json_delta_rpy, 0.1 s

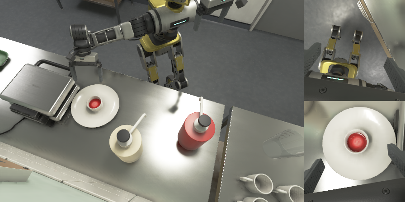R 228 -559 1062, 44 -23 -87, -47 -88 0, 110. L 340 -34 1277, 0 0 -100, 0 -100 0, 110. Camera 761 -501 1758, -39 21 -90, 44 90 2

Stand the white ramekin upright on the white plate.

{"right": {"position": {"x": -0.5, "y": 0.2, "z": 1.2}}}
